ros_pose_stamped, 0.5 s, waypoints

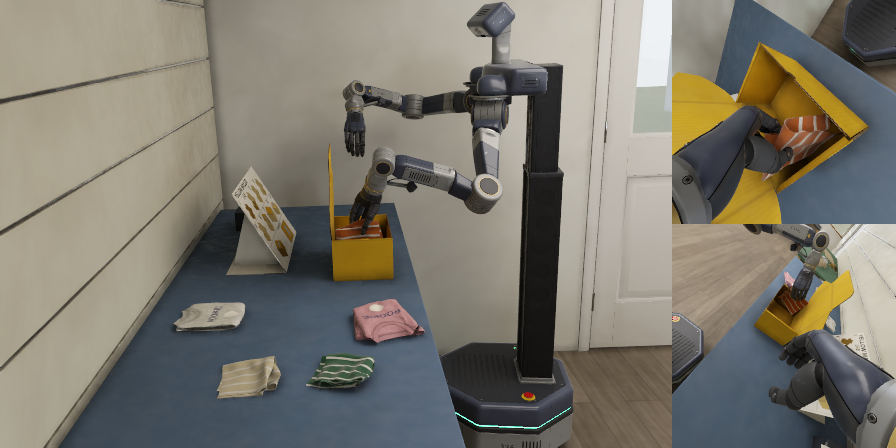R 522 -71 297, 0 0 -100, -12 99 0, 45, tips 15 17 124, 21 76 126, 4 77 125, -13 77 121, -27 79 109. L 467 417 143, 34 29 -89, -12 96 27, 2, tips 16 -42 123, 21 -58 125, 4 -59 124, -13 -55 121, -27 -57 109. Base. Camera 260 2282 728, 15 -95 -29, -99 -14 -4
right_pose: {position: {x: 0.5219, y: -0.0706, z: 0.2974}, orientation: {x: 0.060, y: -0.998, z: 0.002, w: 0.001}}
right_gripper: {position: 0.0448}
right_thumb: {thumb_x: 0.0152, thumb_y: 0.0168, thumb_z: 0.1242}
right_index: {index_x: 0.0213, index_y: 0.0764, index_z: 0.1255}
right_middle: {middle_x: 0.0037, middle_y: 0.0768, middle_z: 0.1251}
right_ring: {ring_x: -0.0127, ring_y: 0.0774, ring_z: 0.1214}
right_little: {little_x: -0.0274, little_y: 0.0792, little_z: 0.1090}
left_pose: {position: {x: 0.4670, y: 0.4174, z: 0.1435}, orientation: {x: -0.033, y: 0.972, z: 0.145, w: 0.180}}
left_gripper: {position: 0.0016}
left_thumb: {thumb_x: 0.0160, thumb_y: -0.0421, thumb_z: 0.1225}
left_index: {index_x: 0.0207, index_y: -0.0583, index_z: 0.1248}
left_middle: {middle_x: 0.0043, middle_y: -0.0591, middle_z: 0.1240}
left_ring: {ring_x: -0.0130, ring_y: -0.0553, ring_z: 0.1214}
left_little: {little_x: -0.0271, little_y: -0.0568, little_z: 0.1090}
base: {forward: 0.0000, left: 0.0000, turn_left: 0.000}

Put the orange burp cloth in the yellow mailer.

right_pose: {position: {x: 0.5220, y: -0.0706, z: 0.2976}, orientation: {x: 0.060, y: -0.998, z: 0.001, w: 0.001}}
right_thumb: {thumb_x: 0.0154, thumb_y: 0.0172, thumb_z: 0.1242}
right_middle: {middle_x: 0.0037, middle_y: 0.0769, middle_z: 0.1250}
right_ring: {ring_x: -0.0127, ring_y: 0.0769, ring_z: 0.1214}
right_little: {little_x: -0.0274, little_y: 0.0794, little_z: 0.1090}
left_pose: {position: {x: 0.4680, y: 0.4062, z: 0.1057}, orientation: {x: -0.018, y: 0.965, z: 0.196, w: 0.174}}
left_gripper: {position: 0.0000}
left_thumb: {thumb_x: 0.0162, thumb_y: -0.0485, thumb_z: 0.1202}
left_index: {index_x: 0.0205, index_y: -0.0528, index_z: 0.1230}
left_middle: {middle_x: 0.0043, middle_y: -0.0582, middle_z: 0.1237}
left_ring: {ring_x: -0.0129, ring_y: -0.0546, ring_z: 0.1212}
left_little: {little_x: -0.0270, little_y: -0.0568, little_z: 0.1091}
